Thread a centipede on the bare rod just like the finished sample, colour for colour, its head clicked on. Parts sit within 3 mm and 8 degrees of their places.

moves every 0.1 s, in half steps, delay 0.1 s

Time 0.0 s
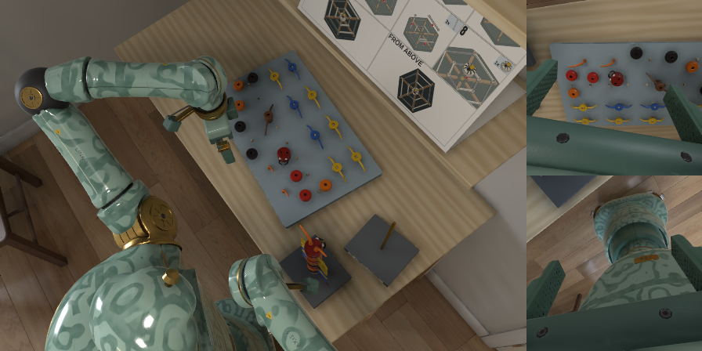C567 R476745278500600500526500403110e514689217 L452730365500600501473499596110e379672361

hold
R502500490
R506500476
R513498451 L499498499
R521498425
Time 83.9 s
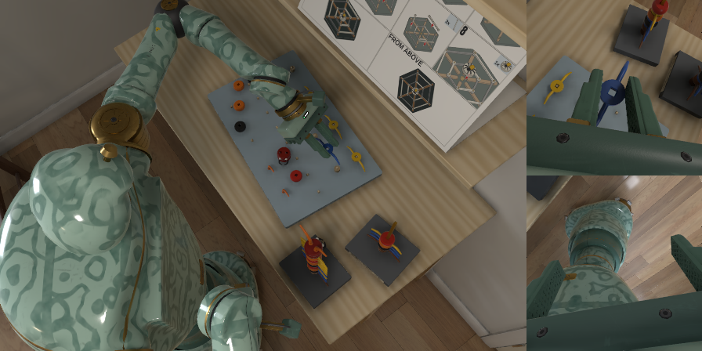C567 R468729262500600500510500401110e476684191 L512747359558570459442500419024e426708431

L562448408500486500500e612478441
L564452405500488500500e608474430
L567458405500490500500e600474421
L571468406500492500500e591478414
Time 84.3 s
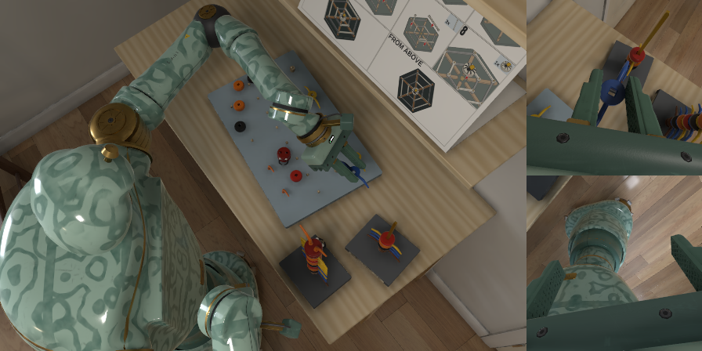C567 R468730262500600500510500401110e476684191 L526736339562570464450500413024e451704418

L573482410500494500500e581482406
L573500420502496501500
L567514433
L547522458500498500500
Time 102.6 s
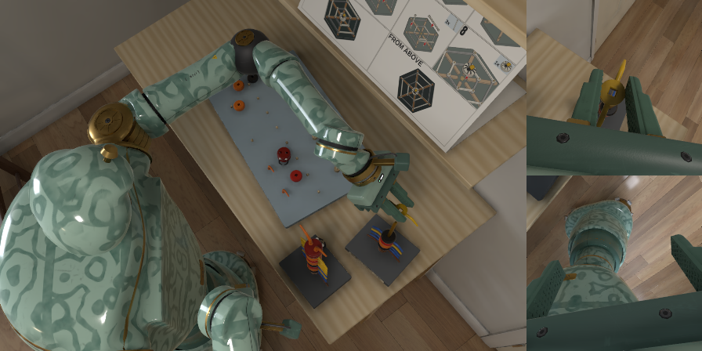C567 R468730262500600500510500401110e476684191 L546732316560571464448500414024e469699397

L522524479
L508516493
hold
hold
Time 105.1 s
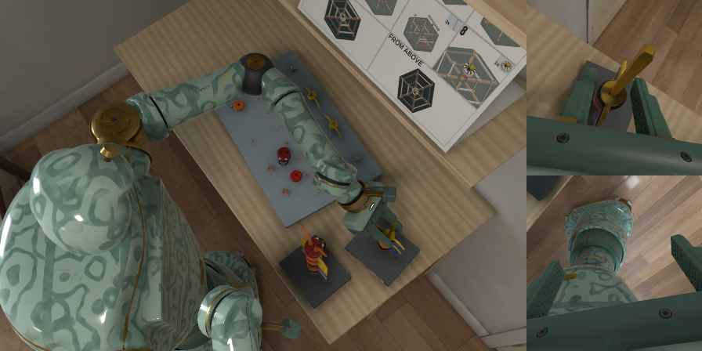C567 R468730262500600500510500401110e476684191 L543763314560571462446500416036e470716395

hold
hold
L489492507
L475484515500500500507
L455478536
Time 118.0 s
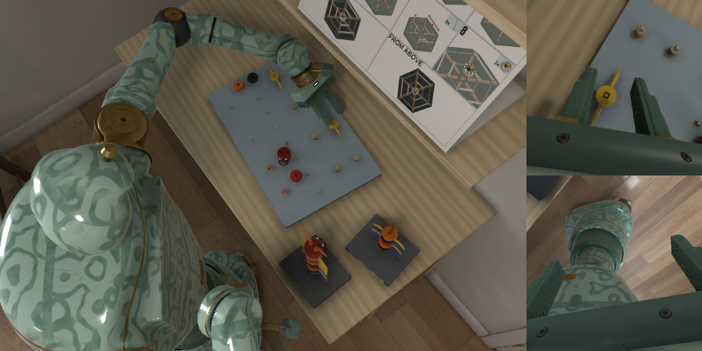C567 R468730262500600500510500401110e476684191 L515783401551571451431500428036e420717432

hold
hold
L503510500
L504522498
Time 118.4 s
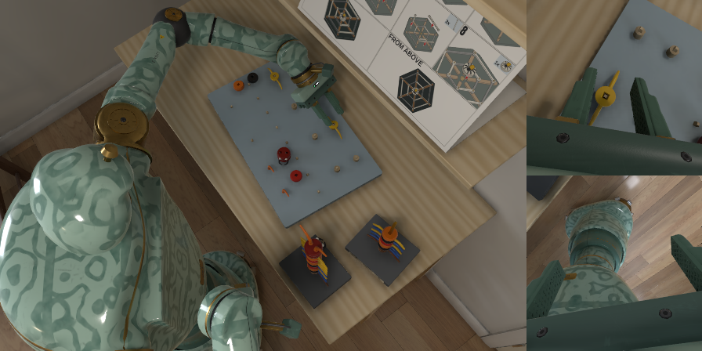C567 R468729262500600500510500401110e476684191 L515783401551571451431500428036e420717432

L504536498
L503544500
L502538501501500498500
L500526500
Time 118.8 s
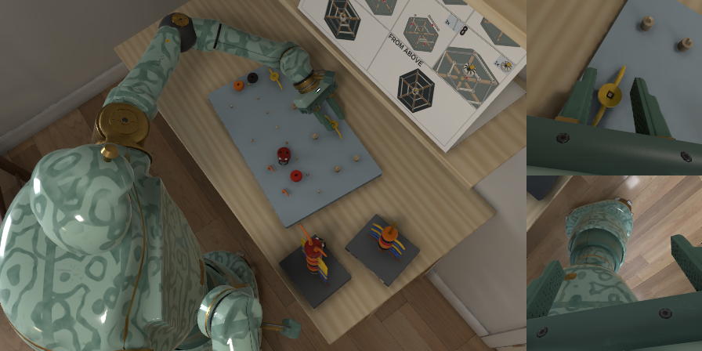C567 R468730262500600500510500401110e476684191 L516791401551571451431500428036e422720431

hold
L498504499
hold
L500500500500500500482
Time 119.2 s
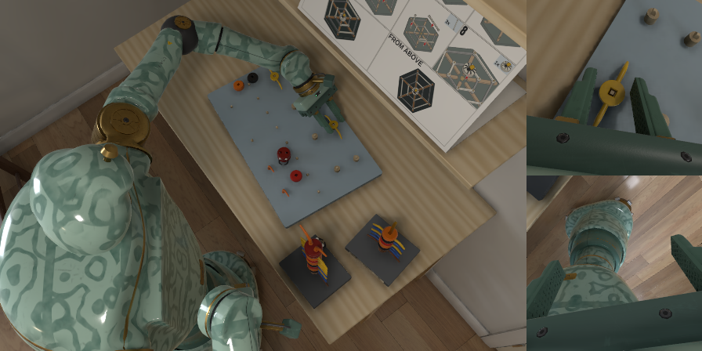C567 R468729262500600500510500401110e476684191 L516793401551571451431500428036e423722430

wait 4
L498498499500500500490
hold
hold
L499500502
hold
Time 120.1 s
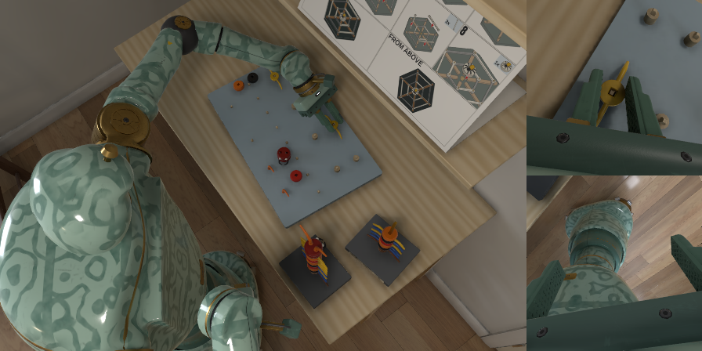C567 R468730262500600500510500401110e476684191 L516793401551571451431500428024e423722430

hold
hold
L498484499
L499466494
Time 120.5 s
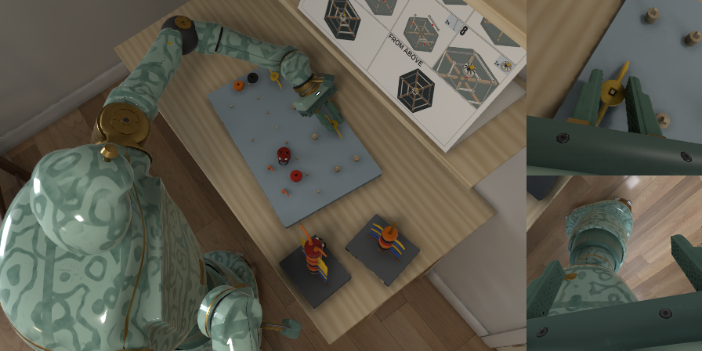C567 R468730262500600500510500401110e476684191 L516793401551571451431500428024e423722430

L502444476
L503430451500502500500
L507434415500506503500
L510446389502508504500e531480494
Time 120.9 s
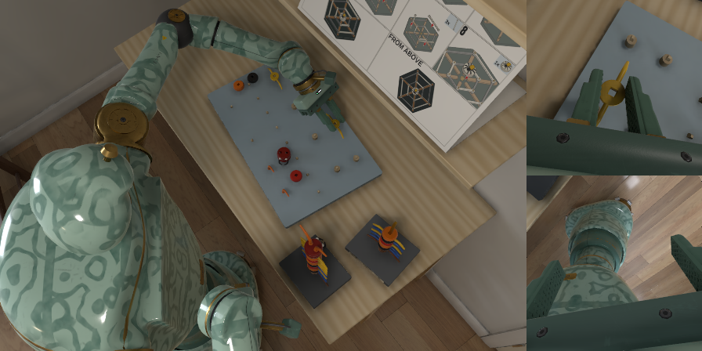C567 R468729262500600500510500401110e476684191 L517781394551571451430501428024e421717431

L511452378502508504500e542482490
L510448379503508503500e551484485
L509444381503506503500
L509440384
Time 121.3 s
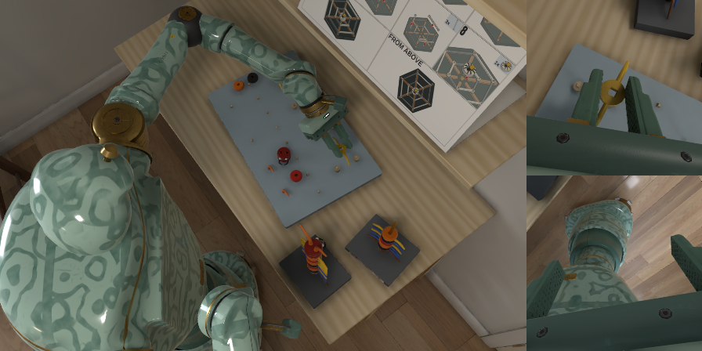C567 R468730262500600500510500401110e476684191 L520770368546573450426501432024e430714429

L508436388500500503500
L507428393500500503500
L506422397500496503500
L507418400502492501500
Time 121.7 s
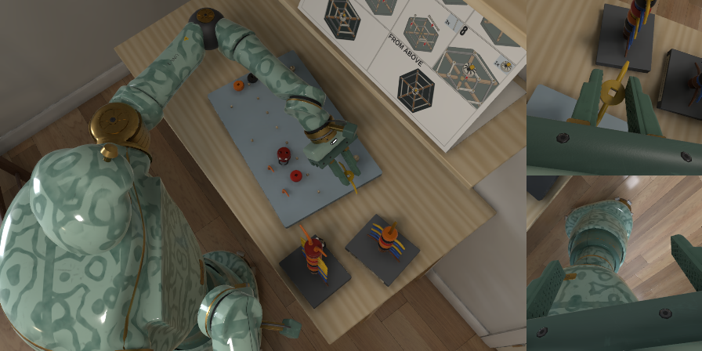C567 R468730262500600500510500401110e476684191 L522755345545574451426500432024e443710423

L511414404502490501500e570454446
L522414407500484500500e569448437
L545426413497474497500e570452423
L570440423495466493500
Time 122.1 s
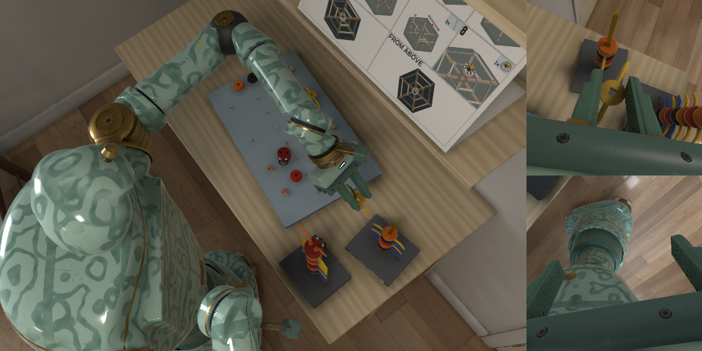C567 R468729262500600500510500401110e476684191 L526738324550575456434500425024e458701412

L590470447495466493500
L595500469495468493500
L573518487495480493500
L541522494498492496500
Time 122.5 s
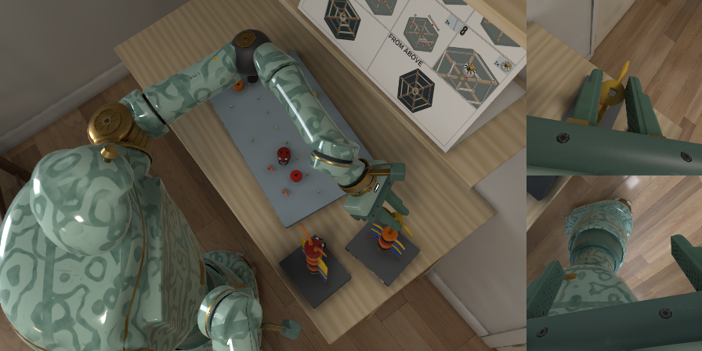C567 R468730262500600500510500401110e476684191 L544733314562571467453499412024e470696395

L516514500
hold
L499502502
hold
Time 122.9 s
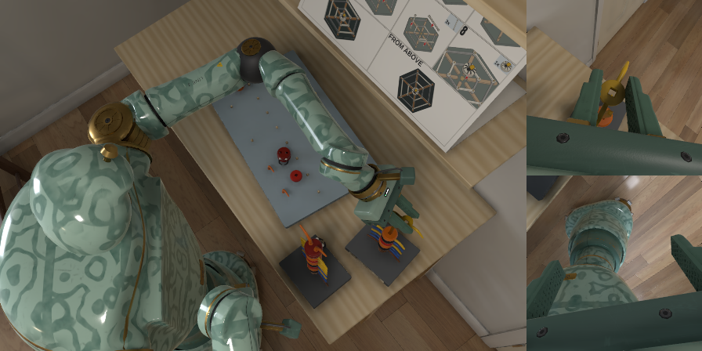C567 R468729262500600500510500401110e476684191 L548735313563570468454500411024e472699391

hold
hold
L499500502
hold
L499500502
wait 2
L490500502
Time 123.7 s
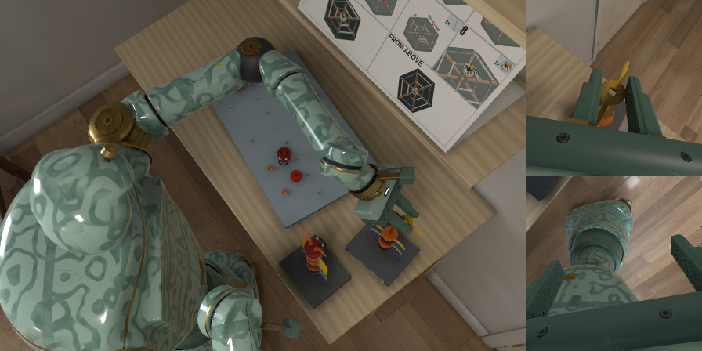C567 R468730262500600500510500401110e476684191 L548736314563571468454500411024e472699392

L481502505
L477504507
L479506504
L489510501
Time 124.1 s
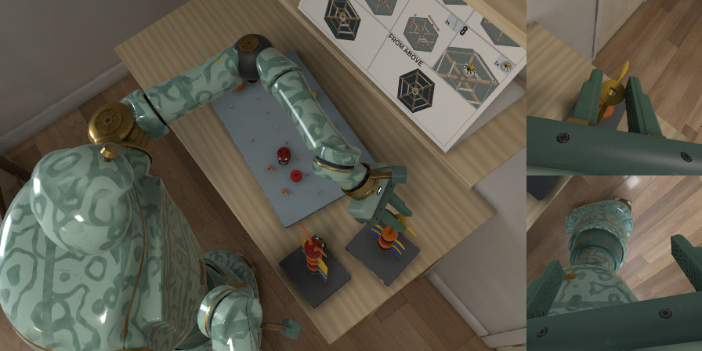C567 R468729262500600500510500401110e476684191 L544737315563570467454500411024e471699394

L496514499
L498516499
L499518502
L499532502
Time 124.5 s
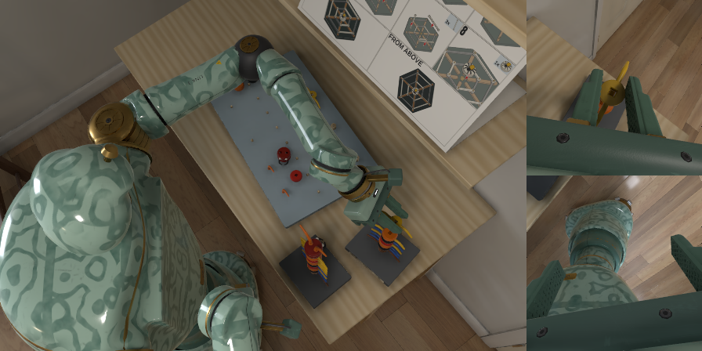C567 R468730262500600500510500401110e476684191 L543740314563571467454500411024e471701394

L499550502
L499564502
L499566502
L500552500500498500500
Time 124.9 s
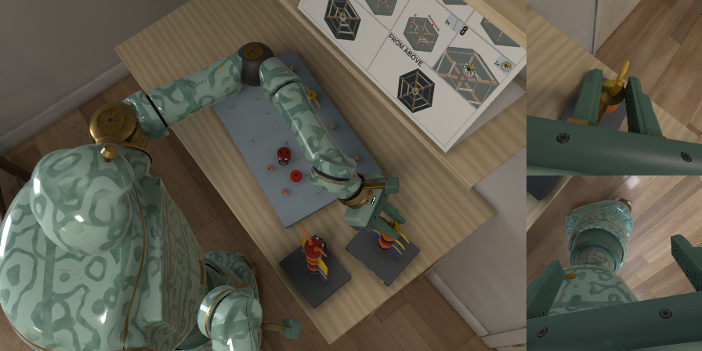C567 R468730262500600500510500401110e476684191 L543751314563570467454500411024e471706394

L500532500501498498511
L499514502
hold
L500498500
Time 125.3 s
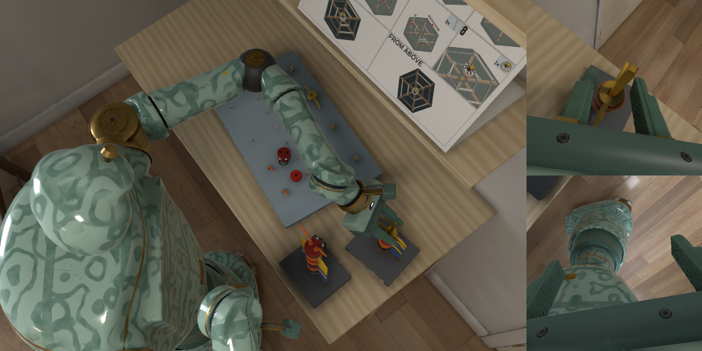C567 R468730262500600500510500401110e476684191 L543757315564570468455500411035e471711394

hold
L500498500
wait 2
L489492504
L480482512500500500507
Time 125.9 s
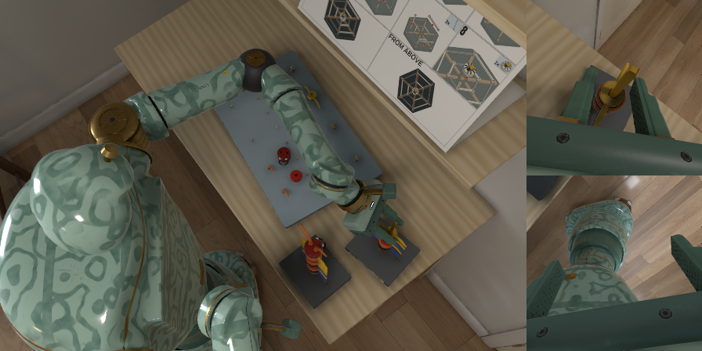C567 R468730262500600500510500401110e476684191 L543757315564570468455500411035e471711394

L468472533e478474539
L463468555500504500500
L469480573500522503500
L473500581502540504500
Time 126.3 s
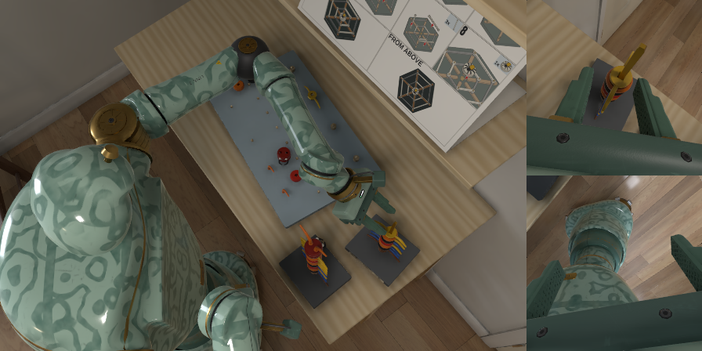C567 R468730262500600500510500401110e476684191 L538752321563570467454500411042e466707402

L456520570502552501500
L430534551502558501500
L407542535502562501500
L395548528502562501500
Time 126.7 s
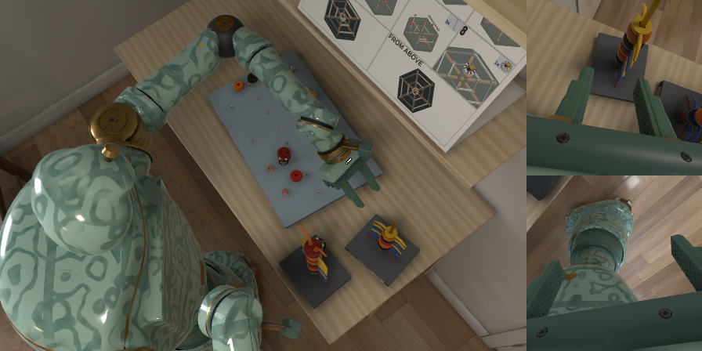C567 R468730262500600500510500401110e476684191 L528756336547572449427501432042e453708417

L393552527502562501500
L395554531502562501500
L406552540500562503500
L417550548499564502500
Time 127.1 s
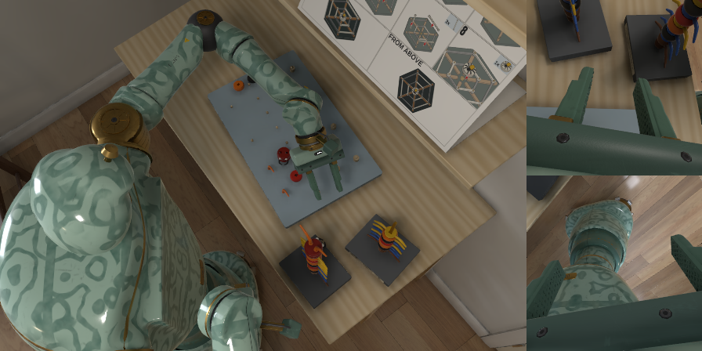C567 R468730262500600500510500401110e476684191 L506766342521573435404501471042e440713425

L434546560497564500500
L447544568496560502500
L460540571496550502500
L473536565496538502500e509502495
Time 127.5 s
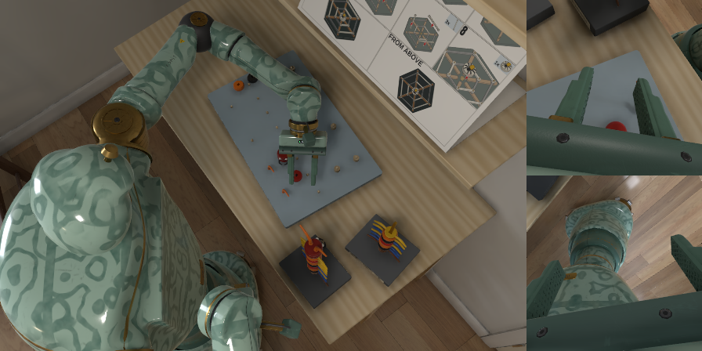C567 R468729262500600500510500401110e476684191 L491776355490572432401500515042e436716426

L486532543497522500500
L494528521
L497520507502502501500
hold
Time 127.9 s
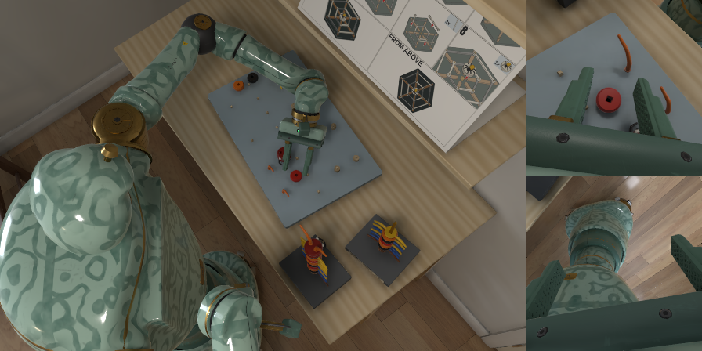C567 R468730262500600500510500401110e476684191 L487783364477570433405500532042e437717426

hold
hold
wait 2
L501498498
hold
